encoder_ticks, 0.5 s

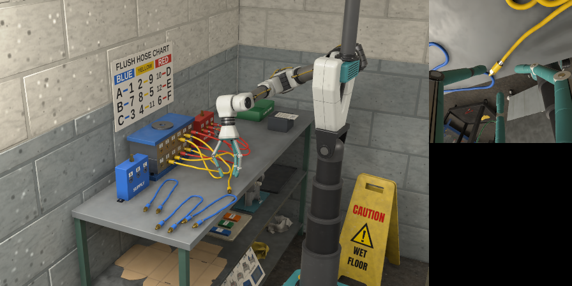R joints 64 19 -91 111 77 -75 -130, 374 133 69, -24 26 -94, -77 -64 1, 59, tips 0 -35 199, 31 18 199, -31 18 200. Torso joints 498. Base. Camera -649 1847 1027, 50 -78 -38, -84 -54 1
2774,2267,1017,3306,2926,1199,565,59,0,-35,199,31,18,199,-31,18,200,498,0,0,2048

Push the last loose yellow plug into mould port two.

2751,2273,1004,3297,2901,1233,602,49,0,-30,199,27,16,199,-26,15,200,499,0,0,2048
